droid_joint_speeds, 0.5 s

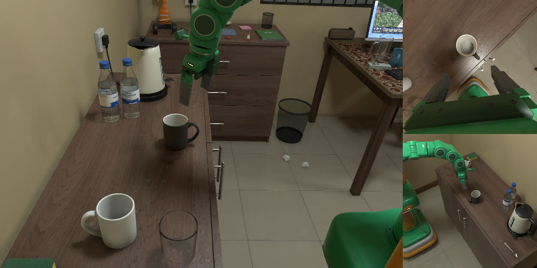R joints -84 6 22 19 130 -24 21, 412 531 215, 16 12 -98, 82 -57 7, 94. Camera -396 547 605, 84 -4 -55, -2 -100 4

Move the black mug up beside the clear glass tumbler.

[0.12, 0.09, -0.01, 0.03, -0.08, 0.19, 0.36, 0.00]
